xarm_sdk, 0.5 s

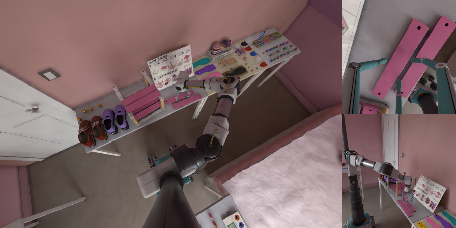R 546 -384 36, 0 0 -100, -100 7 0, 83, tips 0 -48 200, 42 24 199, -41 24 199. Base. Camera 33 -35 1169, 32 -15 -93, -44 -90 0
arm.set_servo_cartesian([546.4, -384.2, 36.3, 180.0, 0.0, -93.8])
arm.set_gripper_position(402)
arm.move_thumb(0.0, -47.7, 199.6)
arm.move_index(41.6, 23.6, 199.1)
arm.move_middle(-41.5, 23.6, 199.2)
base.move(0.0, 0.0, 0.0)

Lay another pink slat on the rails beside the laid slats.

arm.set_servo_cartesian([543.1, -380.2, 14.9, 180.0, 0.0, -93.8])
arm.set_gripper_position(403)
arm.move_thumb(0.0, -47.9, 199.6)
arm.move_index(41.6, 23.5, 199.1)
arm.move_middle(-41.4, 23.6, 199.2)
base.move(0.0, -0.1, 0.0)
